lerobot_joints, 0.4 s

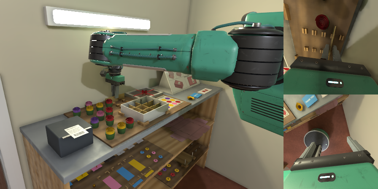R joints 145 80 -127 124 -73 100 -137, 412 -406 1074, 0 0 -100, 0 -100 0, 110. L joints 88 27 -103 62 -84 77 -42, 749 226 847, 0 -1 -100, 97 24 -1, 14. Torso joints 591. Base. Camera -106 654 1195, 77 -55 -33, -57 -82 4
{"right_j1.pos": 145.2, "right_j2.pos": 79.7, "right_j3.pos": -126.9, "right_j4.pos": 124.5, "right_j5.pos": -72.7, "right_j6.pos": 99.5, "right_j7.pos": -136.8, "right_grip.pos": 100, "left_j1.pos": 88.3, "left_j2.pos": 27.1, "left_j3.pos": -102.7, "left_j4.pos": 61.6, "left_j5.pos": -84.5, "left_j6.pos": 77.2, "left_j7.pos": -42.4, "left_grip.pos": 13, "t1.pos": 591.3, "forward.pos": 0.0, "left.pos": 0.0, "turn_left.pos": 0.0}

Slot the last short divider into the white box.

{"right_j1.pos": 145.2, "right_j2.pos": 79.7, "right_j3.pos": -126.9, "right_j4.pos": 124.5, "right_j5.pos": -72.7, "right_j6.pos": 99.5, "right_j7.pos": -136.8, "right_grip.pos": 100, "left_j1.pos": 88.1, "left_j2.pos": 26.9, "left_j3.pos": -102.7, "left_j4.pos": 61.3, "left_j5.pos": -84.5, "left_j6.pos": 77.1, "left_j7.pos": -43.0, "left_grip.pos": 0, "t1.pos": 591.3, "forward.pos": 0.0, "left.pos": 0.0, "turn_left.pos": 0.0}
